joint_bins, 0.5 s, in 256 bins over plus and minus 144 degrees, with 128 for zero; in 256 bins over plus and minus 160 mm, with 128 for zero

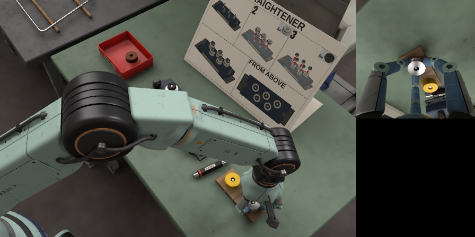R joints 36 44 75 6 54 -149, 475 -354 29, 0 0 -100, -34 94 0, 34, tips 0 -23 146, 23 13 146, -22 12 146. Torso joints 267. Base. Camera 108 -456 876, 41 40 -82, 70 -72 -1

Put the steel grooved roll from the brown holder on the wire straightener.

128 125 128 128 131 128 34 128 129 127 127 128 127 129 128 127 128 128 128 128
